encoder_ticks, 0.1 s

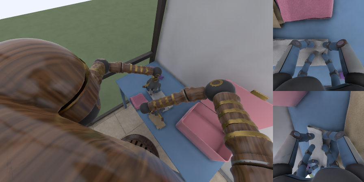R joints -10 77 -133 102 45 -94 26, 516 50 837, 62 -33 -71, -11 86 -50, 44, tips 0 -32 179, 32 0 179, 0 32 178, -32 0 179. L joints 51 62 -107 97 59 -79 -19, 626 220 821, 0 0 -100, -30 96 0, 48, tips 0 34 179, 34 0 179, 0 -34 179, -33 0 179. Torso joints 458. Base. Head 35 58. Camera 94 43 1684, 43 30 -85, 57 -82 0
1929,2927,529,3213,2566,973,2339,44,0,-32,179,32,0,179,0,32,178,-32,0,179,2632,2749,831,3154,2718,1154,1827,48,0,34,179,34,0,179,0,-34,179,-33,0,179,458,0,0,2048,2447,2708

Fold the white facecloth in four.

1927,2928,534,3221,2570,965,2342,44,0,-33,178,32,-1,179,0,32,178,-33,0,179,2633,2752,834,3161,2720,1148,1830,48,0,34,179,34,0,179,0,-34,179,-34,0,179,458,0,0,2048,2446,2708
